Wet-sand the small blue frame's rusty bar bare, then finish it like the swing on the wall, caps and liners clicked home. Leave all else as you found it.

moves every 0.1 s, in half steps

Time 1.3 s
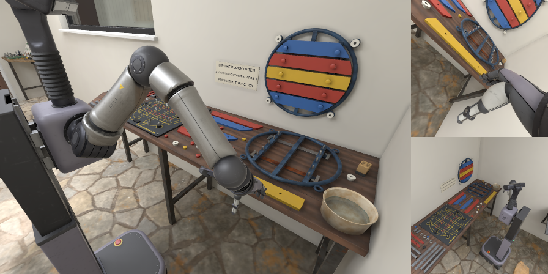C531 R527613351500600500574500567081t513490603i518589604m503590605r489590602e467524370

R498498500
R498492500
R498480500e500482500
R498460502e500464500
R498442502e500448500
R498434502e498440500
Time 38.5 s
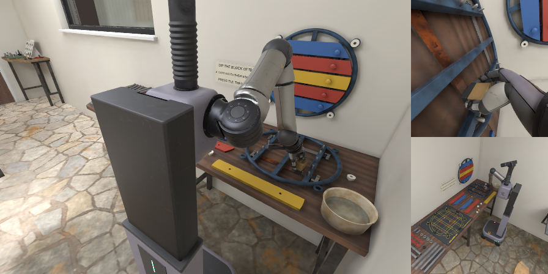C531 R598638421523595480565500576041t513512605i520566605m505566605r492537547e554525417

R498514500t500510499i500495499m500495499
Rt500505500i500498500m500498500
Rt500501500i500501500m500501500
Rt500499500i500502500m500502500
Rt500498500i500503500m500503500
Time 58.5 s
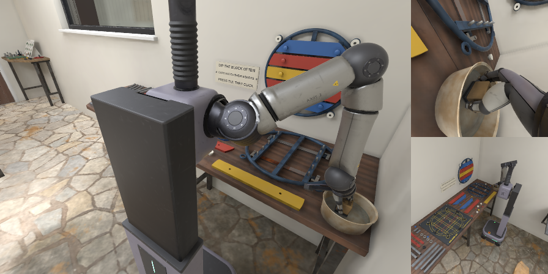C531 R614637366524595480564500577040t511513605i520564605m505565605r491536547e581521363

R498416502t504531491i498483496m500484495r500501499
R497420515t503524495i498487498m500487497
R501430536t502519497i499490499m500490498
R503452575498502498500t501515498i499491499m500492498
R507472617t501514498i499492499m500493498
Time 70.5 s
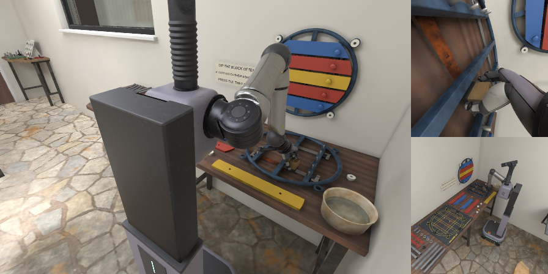C531 R593641427532591475566497575041t512510605i520564606m505564606r492537547e553528419

R570522433t502527494i499487497m500487496
R567522436t504540487i498481495m499481493
R482522510t505547481i497477493m499478491r500500501
R420522557
R441522540t505544483i498478494m499479492
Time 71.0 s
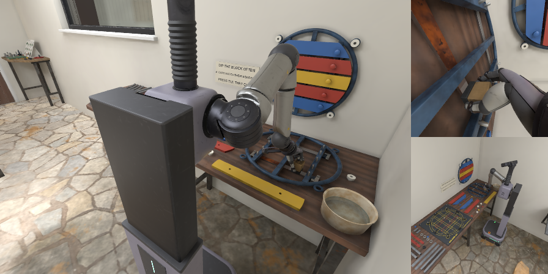C531 R597641425532591475566497575039t511511605i520563605m506564605r492536548e557528417

R503522485t505540486i498480495m499481493r499500499
R568522433t504532491i499484496m499485495
R567522436t502525495i499488498m500488497
R484522509497500505500t501520497i499491499m500491498r500501500e489514514
R420522559t500516498i499493499m500493499e432512550
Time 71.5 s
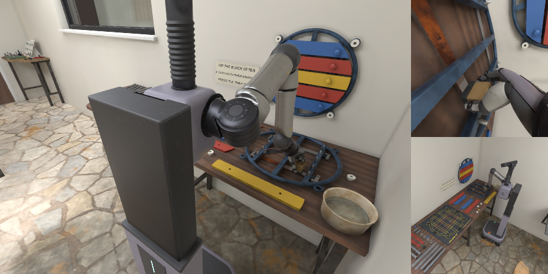C531 R600641422533591475566497575041t513510605i521563606m506563605r491536546e560528414

R441522542t501514498i499494499m499494499
R503522485t502516498
R570522433t503523496i499490498m499489497r499499501
R567522436t503535490i498483496m499484494
R484522509t505547481i497477493m499478491
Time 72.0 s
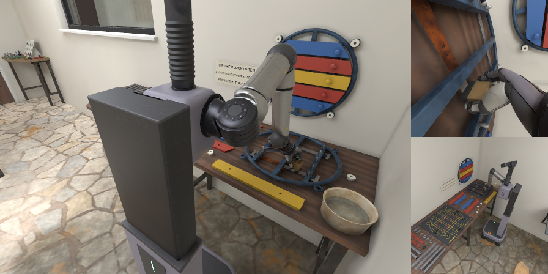C531 R599641423533591475565498576040t513510605i520563605m505563606r491536547e560528414

R420522557i497477493m499478491
R441522540t505546482r500501500
R503522485t505543484i498479494m500479492
R568522433t504536489i499482496m500483494
R567522436t502529493i499486497m500487496
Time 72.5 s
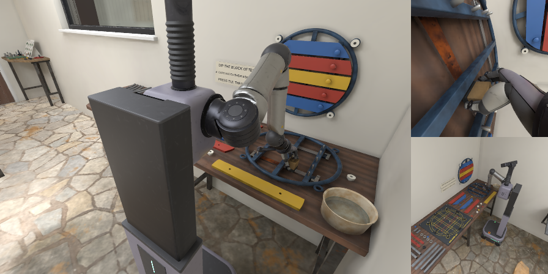C531 R596641425533591475565498576040t513511605i520563605m505563605r492536547e557528417

R484522509497502505500t501522496i499489498m500490497e489512514
R420522559t500518497i499492499m500492498
R441522540t500515498i500493499m500493498
R503522485
R568522433t503522496i499489498m500489497r499499500
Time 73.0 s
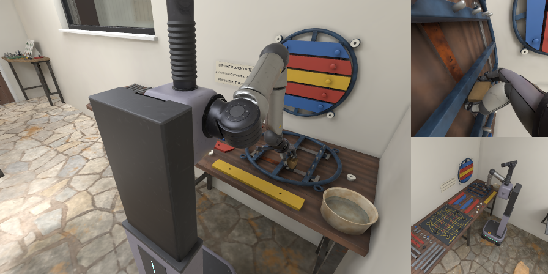C531 R593641427533591474566497575041t511510605i520564606m505564606r492536547e554528418

R567522436t503534491i498484496m500484495r499499501
R482522510t505546483i497477494m499478492
R420522559t505547481i498477493m499478491
R441522540i498477493r500501500
R503522485t506543484i498479494m500479492
